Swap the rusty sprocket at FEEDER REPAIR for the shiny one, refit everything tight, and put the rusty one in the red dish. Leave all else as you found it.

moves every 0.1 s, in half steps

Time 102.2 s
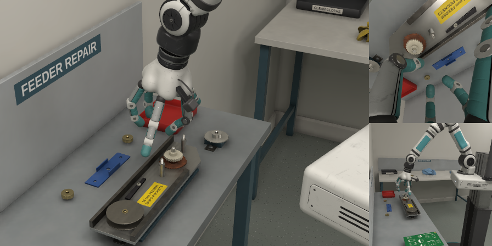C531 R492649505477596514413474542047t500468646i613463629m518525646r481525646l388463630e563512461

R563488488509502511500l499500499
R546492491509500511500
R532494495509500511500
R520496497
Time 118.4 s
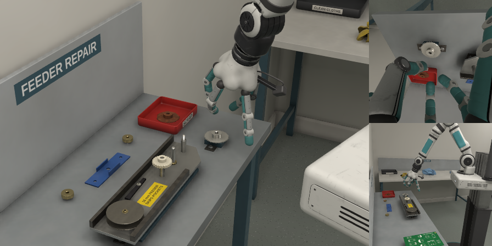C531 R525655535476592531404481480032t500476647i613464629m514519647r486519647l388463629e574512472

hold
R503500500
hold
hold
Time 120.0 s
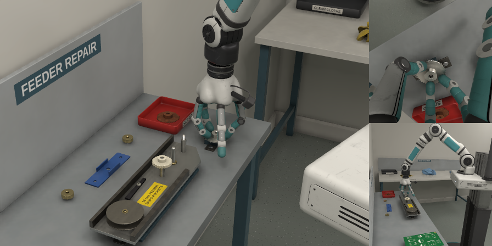C531 R523676541500600500404500527032t500476647i613464629m514519647r486519646l388463629e561532491

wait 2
Rt500503500m498497500r502498500
Rt500505500m497496500r503496500
Rt500505500
Rt500505500m497496500r503496500
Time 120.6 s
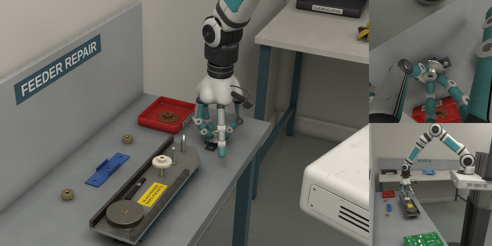C531 R523676541500600500404500526023t500481647i613464629m511516647r488516647l388463629e561532491

Rt500505500m497496500r503496500
Rt500501500m497496500r501500500
Rt500503498i499500501m499497498r502498498
Rt500506496i496501504m497495496r504495496l502501502
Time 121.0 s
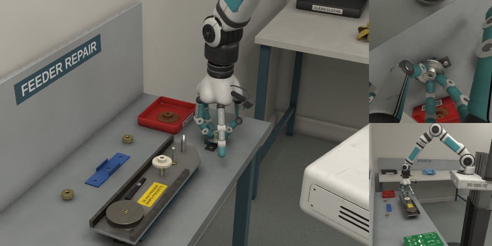C531 R523676541500600500404500526020t500482647i613464629m510514647r489515647l388463629e561532491

Rt500510494i494502505m496494495r505493495l506502505
Rt500509495i494502505m496494496r504494496l507503506
R503492500i494502505l506502505
R503478500t500508496i494502505l506502505
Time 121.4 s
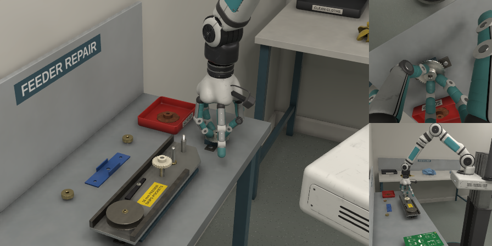C531 R523675541500600500404500526019t500483646i606466635m510514646r489515646l394466635e561532491

R501464499i494502505l506502505
R501460499500502500500i494502504r503494497l506502504
R498450496500504500500
R494438489500506500500
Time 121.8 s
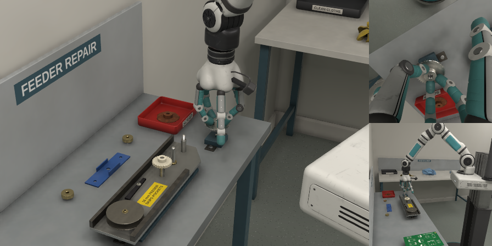C531 R523665541500600500404500528019t500483646i599468640m510514646r489515646l401468640e563527487

R479432470500506500500i496501502m497494497l504501503
R463438443500508500500i495502503l506502503
R451454424500510500500i495502503l504502503
R443474414500510500500i495501502l501500500
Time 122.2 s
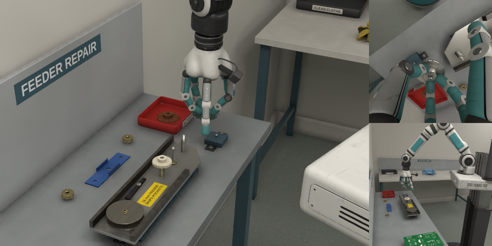C531 R514654527500600501406500535019t500483646i594470643m510514646r489515646l406469643e564519477

R442490413499510501500l501500500
R442500416499510501500i497501501l501500500
R449508422497508500500i497501501l502501501
R458514436499508499500i498501501l503501501
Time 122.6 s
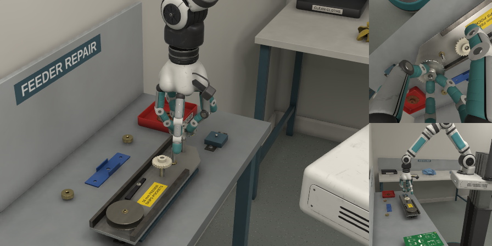C531 R502655509500600500409500541019t500483646i590471644m510514646r489515646l407470643e559517469

R472516454500508500500
R485518475499508501500l503501501
R497514489499506501500
R500506497
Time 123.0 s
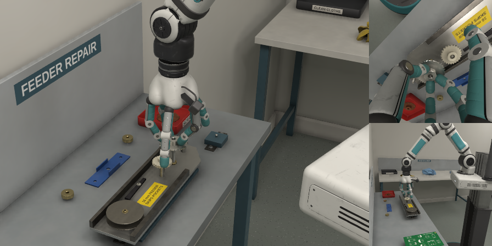C531 R499658504500600500411500546019t500483646i589471645m510514646r489515646l410471645e555519467

hold
hold
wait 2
R503500500
R503504500
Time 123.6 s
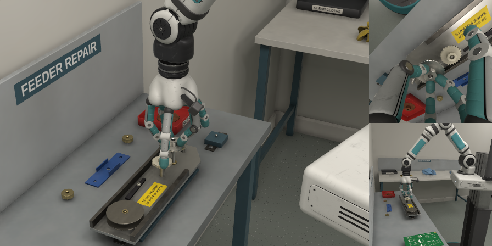C531 R498659504500600500411500546019t500483646i589471645m510514646r489515646l410471645e555519467

R503508500
R503508500
R504508498
R504508498
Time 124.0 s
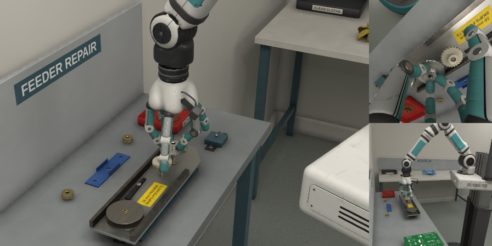C531 R498661504500600500411500546019t500483646i589471645m510514646r489515646l410471645e554521468

R503510500
R503510500
R503510500
R503510500
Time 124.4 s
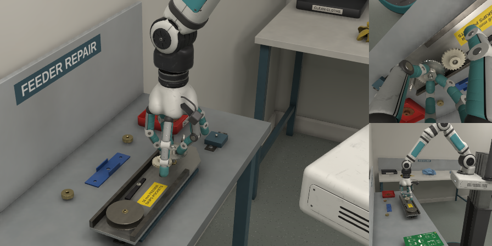C531 R498664504500600500411500546019t500483646i589471645m510514646r489515646l410471645e553522468

R503508500
R503508500
R503510500
R503510500
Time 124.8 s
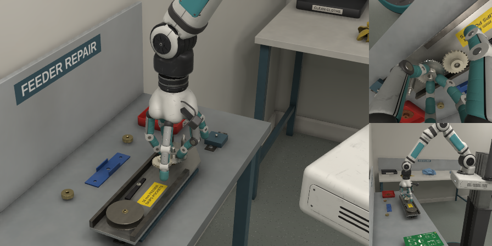C531 R498666504500600500411500546019t500483646i589471645m510514646r489515646l410471645e551523469

R503508500
R503508500
R503510500
R503510500
